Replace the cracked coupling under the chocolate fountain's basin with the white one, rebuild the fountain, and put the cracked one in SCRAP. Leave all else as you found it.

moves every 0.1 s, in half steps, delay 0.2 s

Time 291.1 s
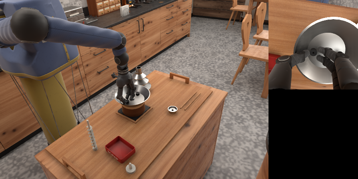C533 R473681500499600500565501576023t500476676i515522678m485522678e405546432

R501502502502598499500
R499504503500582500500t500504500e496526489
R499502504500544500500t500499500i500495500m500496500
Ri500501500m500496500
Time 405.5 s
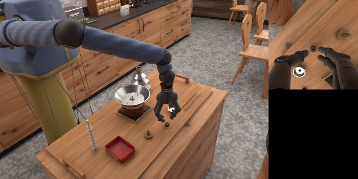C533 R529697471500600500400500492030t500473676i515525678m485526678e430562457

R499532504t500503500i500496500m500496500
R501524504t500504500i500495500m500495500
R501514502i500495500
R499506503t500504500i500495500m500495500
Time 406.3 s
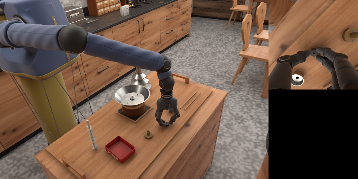C533 R529706471500600500400500492017t500479676i515519678m485518678e431568457

Rt500503499i500497499m500499499
Rt500508498i500495498m500498499
Rm500499499
Rt500505499
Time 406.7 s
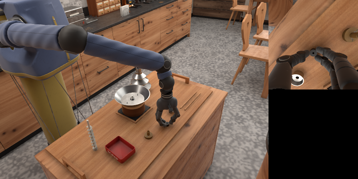C533 R529706471500600500400500492016t500478676i515517678m485516678e431568457

Rm500497499
Rt500506498i500494498m500496498
R499496503
R499486503m500495498
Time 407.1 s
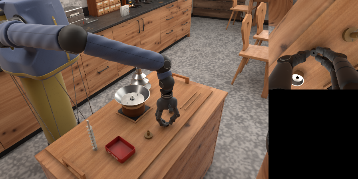C533 R529706471501600500400500492015t500480677i515517678m485517678e431568457

R499474503500498500500t500507498m500496499
R497462503500496500500
R496454506500492500500
R493440511500488500500
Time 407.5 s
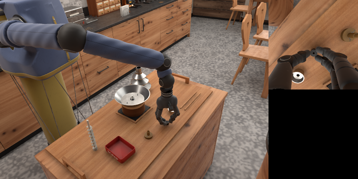C533 R529703471501600500400501491014t500480677i515517678m485516678e431567457

R486430515501486502500t500507497i500494498
R477418527501480502500
R468414538498474501500m500495498
R460418551498472501500t500508497i500493498m500494498e482428502
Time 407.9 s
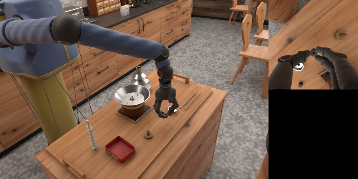C533 R527689474501600500402501482014t500480677i515517678m485516678e428557455

R451426563501470502500
R444440571501468502500
R437454576501468502500
R434466581501468502500
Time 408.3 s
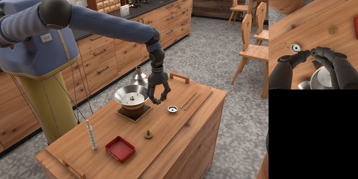C533 R518672485501600499408501460014t500480676i515517678m485516678e422540454

R431478584501468502500
R432490586501470502500e497476509
R433498583501474502500
R439508577501478502500
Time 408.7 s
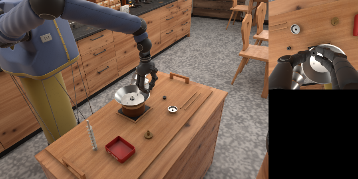C533 R503666503501600499421501439014t500480676i515517678m485516678e418530453

R446518566501482502500
R465528546501486502500
R480536528501492502500
R492538513
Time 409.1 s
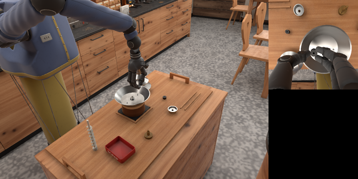C533 R491669518501600499431500427014t500480676i515517678m485516678e418528455

R497536505
R499526503
R499516503e508514504
R499506503e503504503
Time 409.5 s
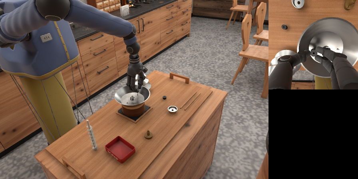C533 R489677520500600500433500426014t500480676i515517678m485516678e421533456

R499500503
hold
hold
hold
hold
